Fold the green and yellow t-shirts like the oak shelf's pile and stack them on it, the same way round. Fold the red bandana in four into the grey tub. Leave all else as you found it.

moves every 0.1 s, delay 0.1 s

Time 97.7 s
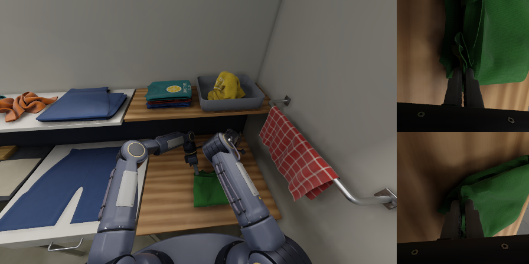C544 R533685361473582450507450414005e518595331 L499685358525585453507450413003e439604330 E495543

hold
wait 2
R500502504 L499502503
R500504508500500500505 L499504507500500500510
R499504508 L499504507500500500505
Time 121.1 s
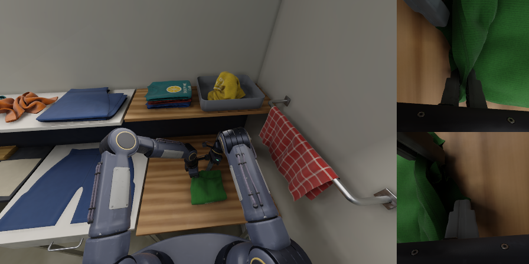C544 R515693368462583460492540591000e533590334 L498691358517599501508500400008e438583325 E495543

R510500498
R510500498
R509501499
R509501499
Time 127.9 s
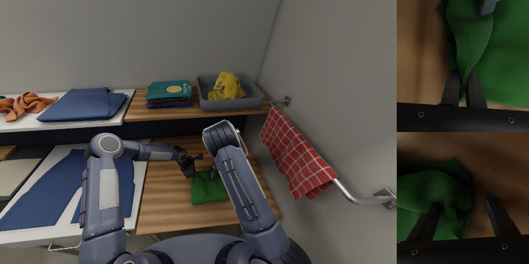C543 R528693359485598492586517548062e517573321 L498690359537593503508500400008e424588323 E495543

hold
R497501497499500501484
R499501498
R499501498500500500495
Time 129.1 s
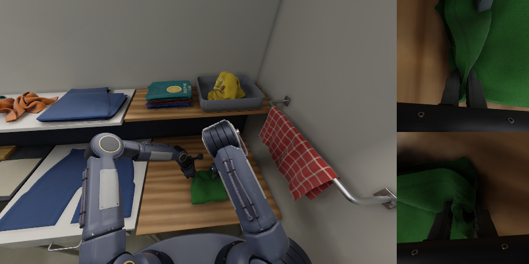C543 R526694358484598492586518548027e516572321 L498690359537593503508500400008e424588324 E495543

R499503498
R499503498501500500493
R499503498
R499504498500499499493
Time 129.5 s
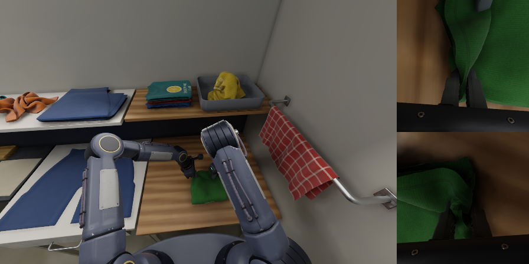C543 R525694357484598492586518548017e516572321 L498690359537593503508500400008e424588324 E495543

R499504498500499499500
R499504498500500499493
R498505497
R499505497500500500495
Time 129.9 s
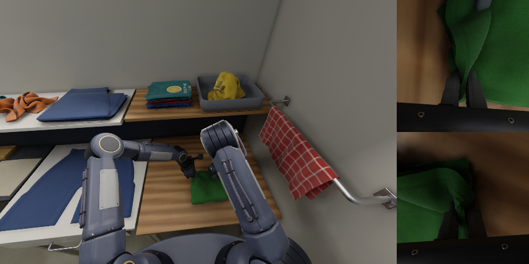C543 R525694357484598492585518549010e516572320 L498690359537593503508500400008e424588324 E495543

R498505497500500500495
hold
hold
hold
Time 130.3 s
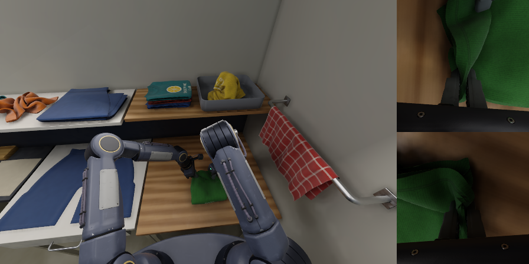C543 R524694357484598492586518548008e515572320 L498690359537593503508500400008e424588324 E495543

hold
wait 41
R497497496502495503500 L499493497500500503500
R495488495503490505500 L497486495499500506500e505487497
R495482495504487507500 L497481494499500507500
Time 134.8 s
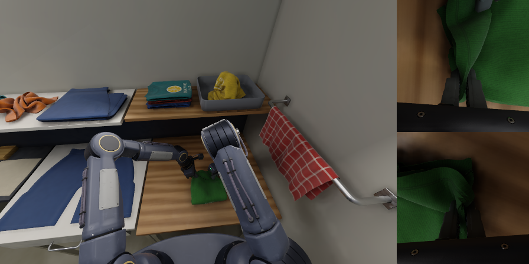C544 R524692356482598492583519552008e516571320 L498689358535594503508500400008e425587323 E495543

R496480495504487507500 L496482494499500507500
R497481495504488507500 L496484494500500507500
R497483496504488506500e513486495 L496486494500500507500
R496485496506488506500e513486494 L497487494499500506500
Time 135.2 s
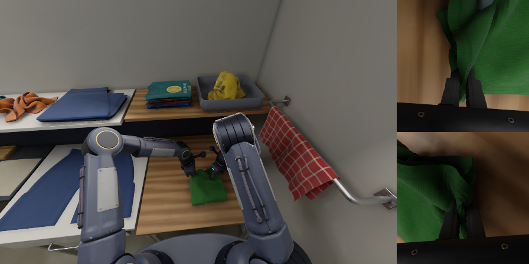C543 R522685355474596494571523567008e523563317 L496682356525597502508500400008e428579321 E495543

R496486495508489505500 L497487495499500505500
R497487495509490505500 L497488495499500504500
R497487495509490505500 L497488494500500504500
R497488495509489504500 L497489494500500505500
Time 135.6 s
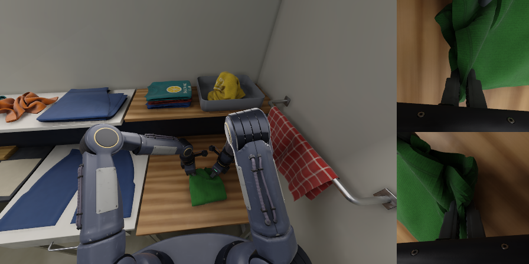C543 R520680353469595499559520578008e530557314 L495678354519598501508500400008e430574319 E495543

R497489495509489504500 L496490494500500505500
R496489495509489505500 L496489494499500505500
R497490494508490505500 L496490494499500505500
R497491494509490505500 L497491495500500505500
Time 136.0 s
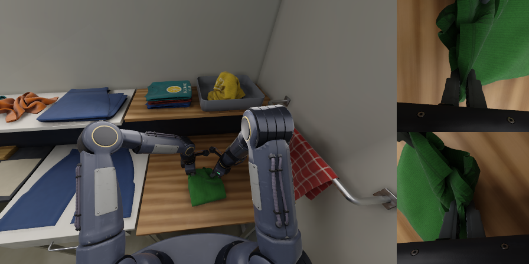C543 R519675351461592507544512589008e539552311 L493673352511599500508499400008e432570317 E495543

R497492494509490505500 L497492494500500504500
R497494494509490505500 L497493493500500504500
R497495495508490504500 L497494494500500504500
R498497496506493503500 L498496496500500503500
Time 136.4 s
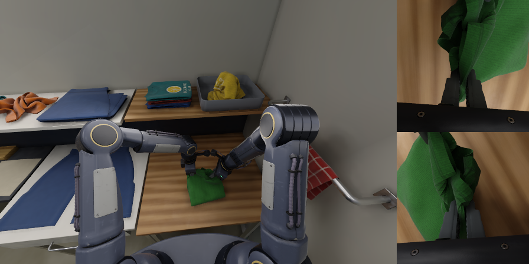C543 R517672349454588512530503595008e550550310 L492670350505600500508500400008e434567315 E495543

hold
hold
hold
hold
hold
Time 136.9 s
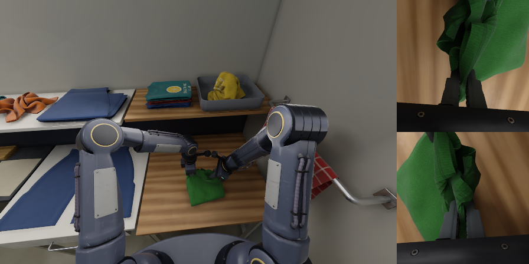C543 R517672349452586513526500597008e554550309 L492669349504600500508500400008e435566315 E495543

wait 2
R492487492503497501500 L491486492503504504500
R483475484506494502500e504484478 L482471485506508507500
R479468479508492503500e507481472 L478463482508510509500
R479469480508493504500e509483474 L479466485507511509500
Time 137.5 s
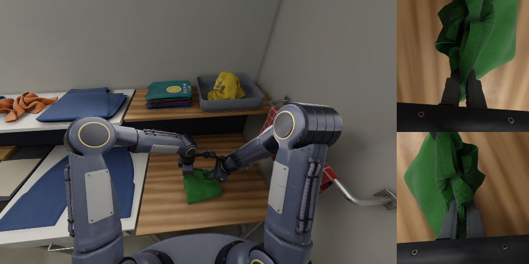C543 R513665345449585515521495598008e555546305 L487662346498600506501506400007e434560310 E495543

R480470484508495504500e509485474 L480468491507511508500
R480472486508498502500 L481470494508511507500
R478472486509503500500 L481470496509511504500
R479473486509509499500 L482472497509511502500
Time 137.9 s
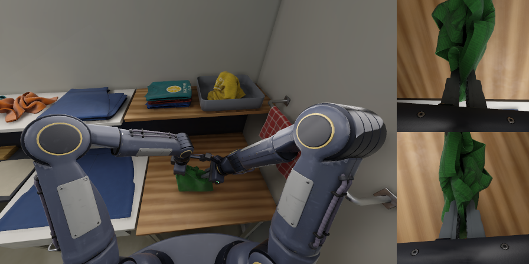C543 R506655339445581521516486598008e558539293 L480650343489598516487515402007e431549299 E495543

R485479489507509498500 L486480498506509501500
R491487491504507498500e514499491 L491486500505507501500
R492490494503505499500e522505502 L493489500504506500500
R493489496504505499500e522506503 L494489500504505500500
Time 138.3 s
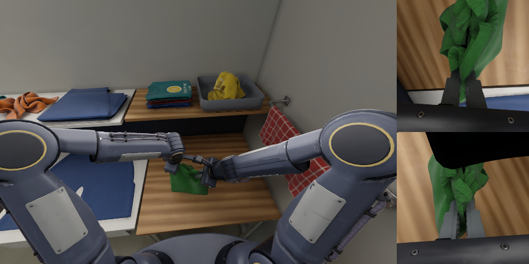C543 R499646335451580535527476593008e563536285 L474641343491595528472525407007e426544288 E495543

R490485496506507499500e512502499 L492487499504506500500
R486481492507509499500e500498494 L490482500506509500500
R484480492507510498500e493496493 L488481501507509500500
R489486495505507499500e494497496 L492487500505506501500
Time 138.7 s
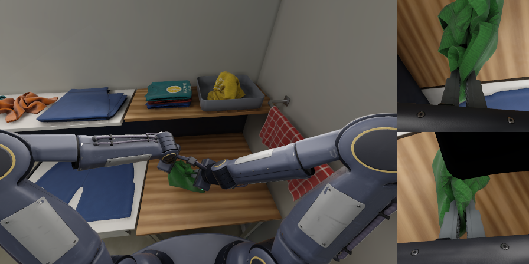C543 R494640332456577547537468587008e569537284 L470635343494593536463531413007e422541281 E495543

R496495498
L501500500501501500500
hold
hold
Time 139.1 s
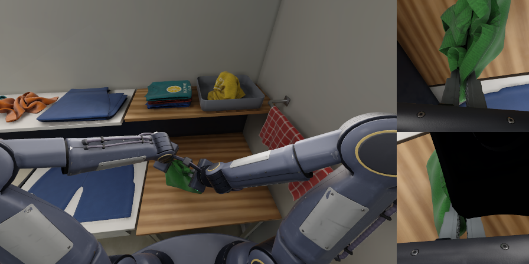C543 R492638332459576550540466585008e567536283 L469633343495592539459534415007e420540276 E495543

hold
hold
R500497499 L500497499
R500490499e500491500 L500490499e499492502
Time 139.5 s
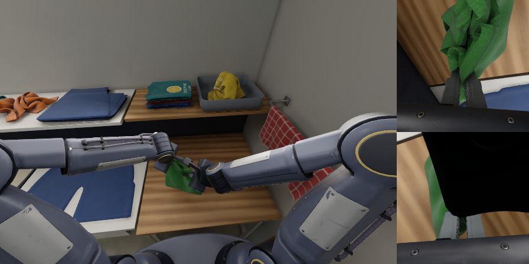C543 R492638332459576550540466585008e567536283 L469633343495592539459534415007e420539276 E495543

R500481499e500482501 L500481499e499483502
R500475499e500476499 L500475500e500477501
R501473499e501476496 L500474499e500477499
R500474499e501477497 L500474499e500477499
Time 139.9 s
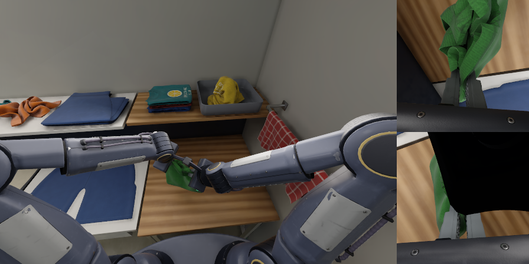C543 R492637332459576550540466585008e567537283 L469632343495592539459534415007e420541276 E495543

R500480499e499479503 L500480499e500479502
R500489499e498486507 L500489499e501485504
hold
hold
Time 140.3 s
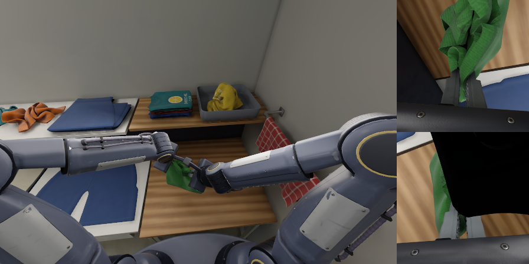C543 R492637332459576550540466585008e567536283 L469633343495592539459534415007e420540276 E495543

hold
hold
hold
B502500495
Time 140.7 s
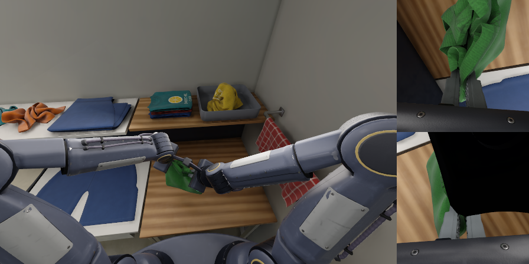C543 R492638332459576550540466585008e567536284 L469633343495592539459534415007e420540276 E495543

B506500482
B511499464
B516498448
B521498437
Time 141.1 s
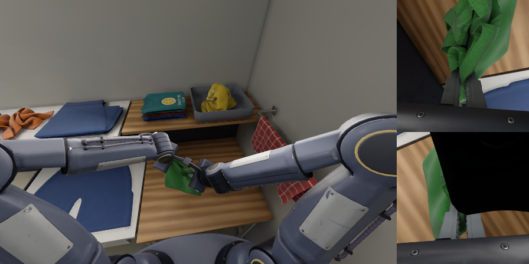C543 R492638332459576550540466585008e566537285 L469633343496592539459534415007e420540274 E495543

B523498432
B522498431
B520498437
B516498450
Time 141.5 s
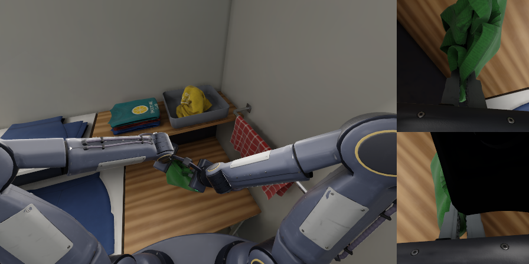C544 R492638332459576550540466585008e566536284 L469633343495592539459534415007e419540273 E495543

B511499466
R500499499 B505500484
hold
hold
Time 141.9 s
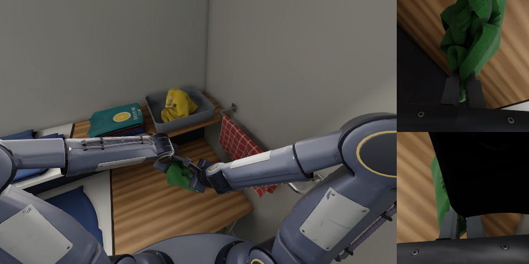C544 R492638331459576550540466585008e567536283 L469633343495592539459534415007e420540275 E495543

hold
hold
hold
hold
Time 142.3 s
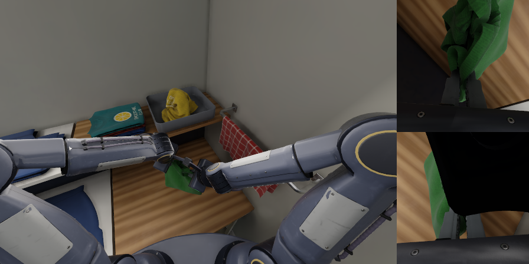C543 R492638332459576550540466585008e567536283 L469633343495592539459534415007e420540276 E495543

hold
hold
hold
hold
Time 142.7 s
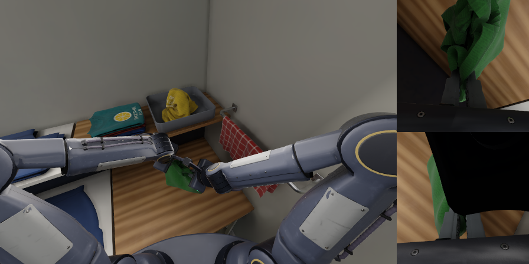C543 R492638332459576550540466585008e567536283 L469633343495592539459534415007e420540276 E495543

hold
R488486490504501500500 L487486491503501500500
R477472481509502500500 L475472483506502500500
R472465476511502499500 L468464479507502500500
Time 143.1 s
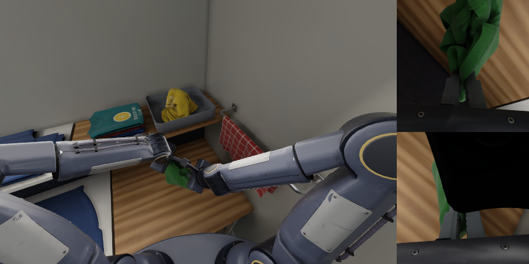C544 R490636331459575552541464584008e566536282 L467631342496591540459535416007e419539272 E495543

R472464478511502499500 L470464481507502500500
R474463482510502499500 L473464485507503500500
R476463484510502500500 L476463487507503501500
R478461486511502500500 L480461489507502501500
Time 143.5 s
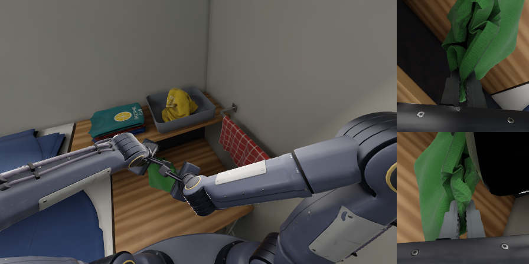C543 R478619322462566565542450576008e563534278 L454615335498586551456545422007e419534245 E495543

R480461488511502500500 L485461491507502500500
R482460490510502499500 L490460495508504499500
R483459491509503499500 L494458498508505499500
R484456493509506500500 L497456501508507498500
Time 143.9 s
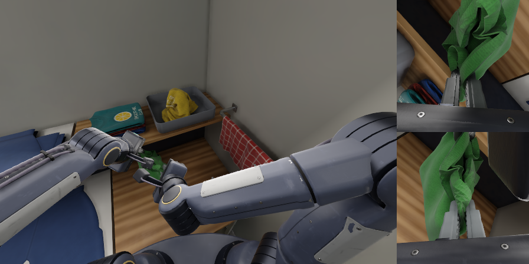C543 R470603317464556575544440567007e560532275 L448599332501580560453553430007e424536225 E495543

R485453495508507501500 L499454503508509497500
R486451498508508501500 L498452506509510497500
R487451499508508501500 L497451508509510497500
R487450501508508501500 L496450510508510496500
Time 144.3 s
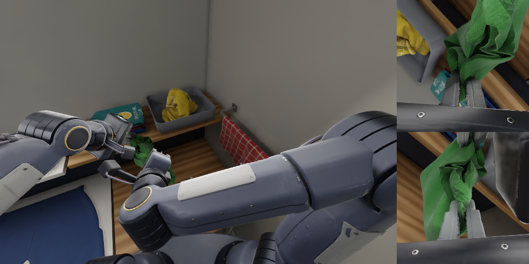C543 R463584316472547583550433555007e555532275 L446579334512572568447563443007e423539218 E495543

R488453502507508501500 L496453511508510496500
R490454505508508501500 L496454512509510496500
R492458506508507501500 L495458513509510496500
R494461510508506501500 L495462516509508493500
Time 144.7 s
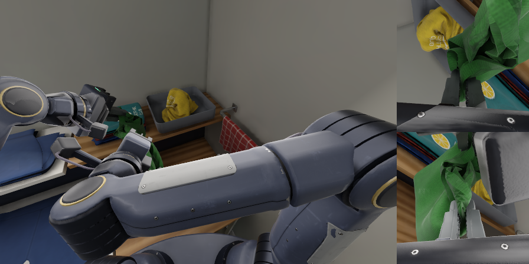C543 R459567317480540590556430544007e547532275 L445562338524564573444571456007e419540219 E495543

R494465514507504500500 L497465520509506490500
R494469521506503500500 L498469525509504489500
R494471527506502500500 L500471530510503488500
R494474533506501499500 L501474535510503488500
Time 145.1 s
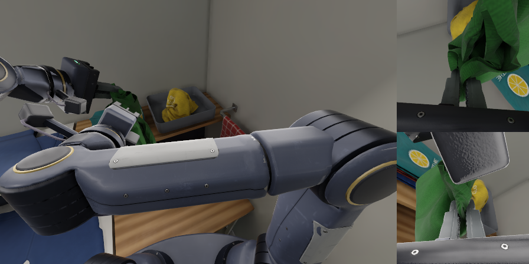C543 R456551324486531594559426532007e542532276 L443546348540549578452583473007e417538225 E495543

R495477534506501499500 L501477535509504488500
R498485522505501500500 L501486523
L501493508503501497500
R501498498
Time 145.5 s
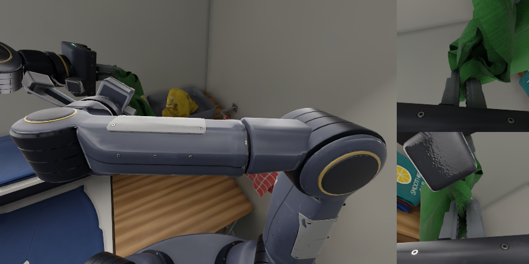C543 R454544335488525596558423527007e539533279 L443539359549536580462591483007e418536235 E495543

hold
L501500499500499500500
hold
R503500499
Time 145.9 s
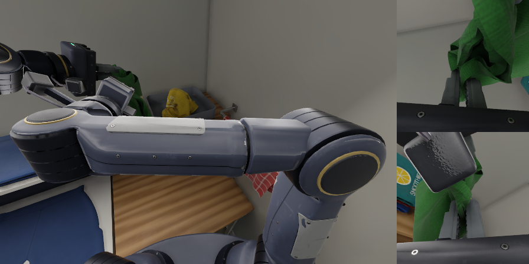C543 R453543335488524596558423526007e539533279 L442539359548534580463591483007e418536236 E495543

L502499498
hold
hold
hold
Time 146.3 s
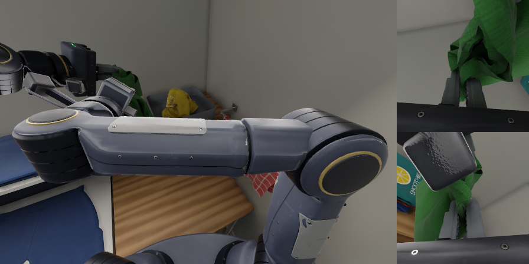C543 R454544335488524596558423526007e539533279 L442539359548534581463591483007e418536236 E495543

E507498
R502499499 E529490
E558479
E579471
